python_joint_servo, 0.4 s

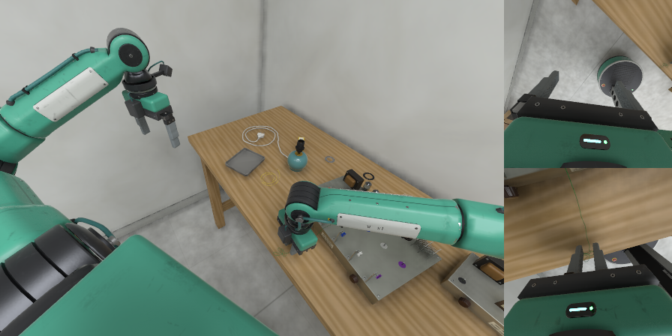R joints 84 5 -104 105 -99 78 -44, 420 92 33, 0 0 -100, -56 -83 0, 20. L joints 0 85 25 119 97 -114 29, 396 506 282, 0 0 -100, 0 -100 0, 110. Torso joints 609. Base. Camera 125 46 605, 62 38 -69, 52 -86 0
right.servo_j([1.474, 0.093, -1.813, 1.829, -1.733, 1.353, -0.775])
right.gripper.move(0.020)
left.servo_j([-0.005, 1.480, 0.432, 2.069, 1.699, -1.988, 0.504])
left.gripper.move(0.110)
torso.move(0.609)
base.move(0.000, 0.000, 0.000)

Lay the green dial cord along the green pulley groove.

right.servo_j([1.494, 0.111, -1.792, 1.839, -1.706, 1.366, -0.796])
right.gripper.move(0.016)
